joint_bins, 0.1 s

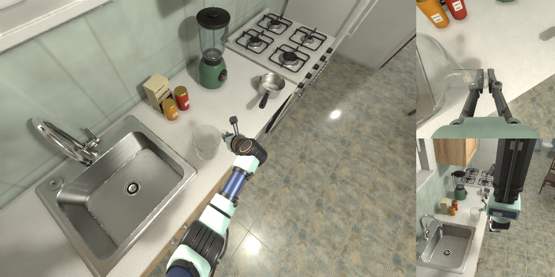R joints -8 30 65 38 -70 -59, 580 221 1013, 32 63 -71, 88 -47 -2, 8. Torso joints 518. Base. Camera 248 41 1701, 35 30 -89, 65 -76 0

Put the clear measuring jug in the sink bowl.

134 117 148 128 119 130 0 128 128 128 128
